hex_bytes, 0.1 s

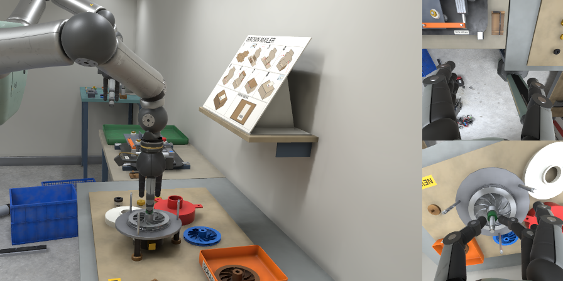R -131 437 1043, 1 100 0, -14 1 99, 20, tips 0 -20 145, 23 78 145, 0 18 146, -23 81 144. L -376 259 1629, 0 100 0, 24 0 -97, 126, tips 0 76 145, 23 -74 147, 0 -74 147, -23 -74 147. Base. Camera 572, 2 23 97, 100 -8 0

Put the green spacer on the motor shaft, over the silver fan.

7FE800734800800800AA78007DB8008008427CC8008257FF8008267F2800800800800800800000800800800800800800800800800800800800800800800
